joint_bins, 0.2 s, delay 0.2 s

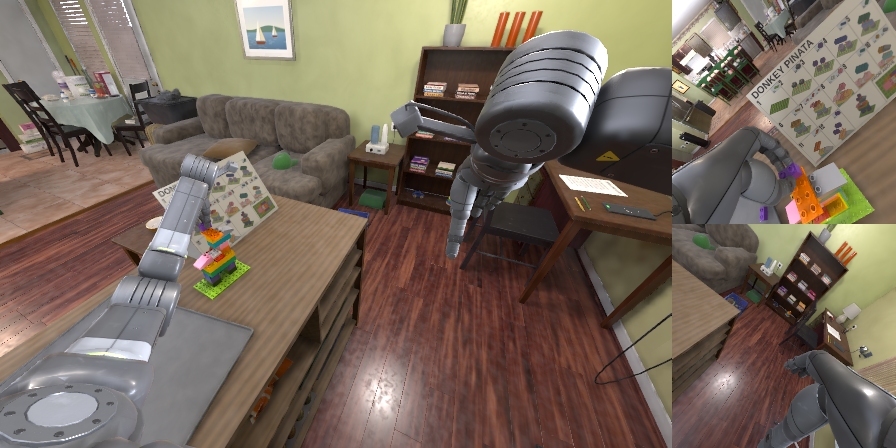R joints 114 18 -83 102 -101 96 -97, 436 7 426, 0 0 -100, 100 0 0, 96, tips 15 -12 123, 21 106 124, 4 106 125, -13 107 122, -28 104 102. L joints 42 47 4 70 2 -99 53, 457 667 215, 0 0 -100, -12 -99 0, 11, tips 15 -34 125, 23 -60 125, 6 -59 125, -10 -43 56, -22 -42 51. Torso joints 374. Base. Camera 72 41 662, 73 35 -59, 43 -90 0

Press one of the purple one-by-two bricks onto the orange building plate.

128 128 128 128 128 128 128 255 128 128 128 128 128 128 128 128 128 128 128 128 128 128 128 128 128 128 127 128 129 128 0 128 128 128 128 128 128 128 128 128 128 128 128 128 128 128 128 128 128 128
